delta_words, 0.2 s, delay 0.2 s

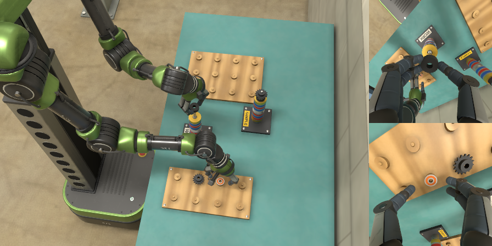R 49 1545 612, -3 100 2, -87 -3 49, 62, tips 0 -40 146, 12 38 146, -12 39 146. L -42 1356 819, 0 100 0, 81 0 58, 27, tips 0 22 144, 12 -22 146, -12 -22 147. Base. Camera 1604, -5 87 48, 100 6 0

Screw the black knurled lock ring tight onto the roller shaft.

R right 0 tipaway 0t500500499i500500500m500500500 L left 1 down 21 away 1 close 15t500485495i500513496m500512496 B500500500
